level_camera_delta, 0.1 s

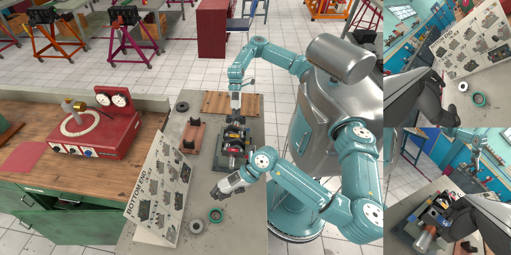R 169 764 842, 2 100 -1, -20 0 -98, 15, tips 15 32 124, 24 62 125, 6 62 125. L 75 736 393, 0 100 0, 97 0 26, 31, tips 16 -15 108, 16 -79 109, 6 -44 74. Base. Camera 938, -5 70 71, 100 7 0

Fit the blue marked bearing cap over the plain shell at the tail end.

R500499500500500500485t502516495i499493498m500494498 L500500500500500500499t500500500i500500500 B500500500
